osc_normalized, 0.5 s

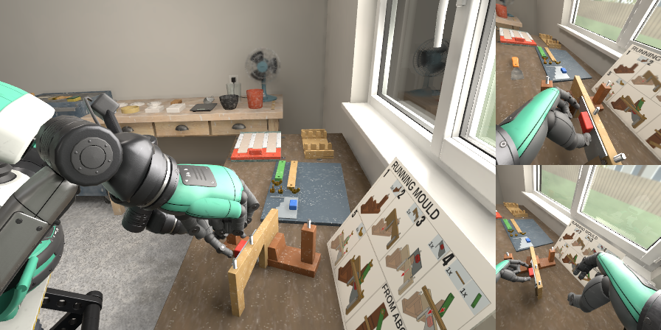R 450 -350 1167, 12 35 -93, 99 0 13, 36, tips 15 21 124, 24 72 125, 6 72 126, -10 41 66, -22 39 60. L 525 -145 968, 57 -55 -61, -68 -73 1, 36, tips 15 -12 125, 15 -81 125, 6 -43 74, -10 -40 65, -22 -40 58. Base. Camera 379 -711 1413, 29 87 -40, 94 -34 -6

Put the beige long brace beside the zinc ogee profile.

[0.000, 0.000, 0.000, 0.000, 0.000, 0.000, 0.25, 0.000, 0.000, 0.000, 0.000, 0.000, 0.000, 0.000, 0.000, 0.000, 0.000, 0.000, 0.000, 0.000, 0.000, 0.000, -0.020, 0.012, 0.418, 0.000, 0.000, 0.000, 0.26, -0.001, -0.011, 0.000, 0.000, 0.000, 0.000, 0.000, 0.000, 0.000, 0.000, 0.000, 0.000, 0.006, 0.007, 0.003, 0.000, 0.000, 0.000]
